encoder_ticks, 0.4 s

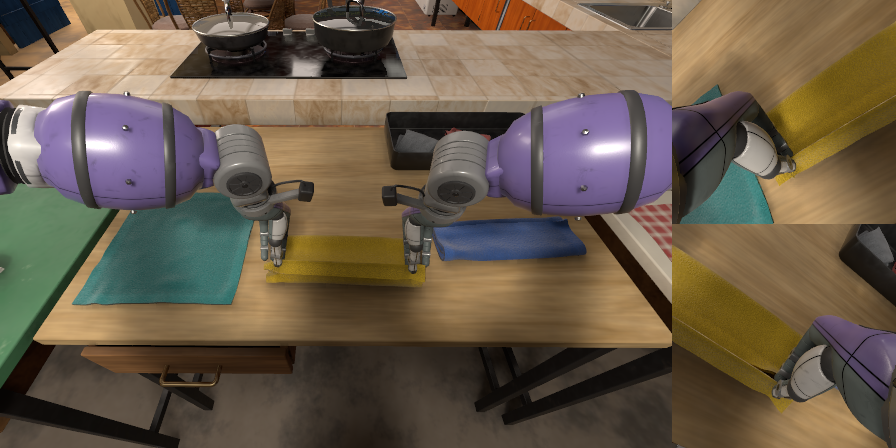R joints 123 40 -119 107 -107 61 -105, 468 -134 861, -41 1 -91, 91 -4 -41, 1, tips 13 35 126, 17 51 125, 3 51 125, -12 47 122. L joints 118 36 -112 103 74 -64 71, 478 104 862, -41 1 -91, -91 3 41, 0, tips 14 -37 125, 17 -51 126, 4 -52 125, -12 -47 121. Torso joints 427. Base. Head 0 49. Camera 166 0 1306, 66 0 -75, 0 -100 0
3443,2509,698,3270,833,2744,852,1,13,35,126,17,51,125,3,51,125,-12,47,122,3393,2460,769,3221,2886,1316,2852,0,14,-37,125,17,-51,126,4,-52,125,-12,-47,121,427,0,0,2048,2049,2602

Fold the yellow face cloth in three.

3420,2472,714,3164,906,2741,762,0,18,64,115,19,36,120,4,44,122,-12,47,122,3370,2421,787,3109,2951,1314,2761,0,18,-62,115,19,-37,120,4,-45,122,-12,-47,121,427,0,0,2048,2050,2602
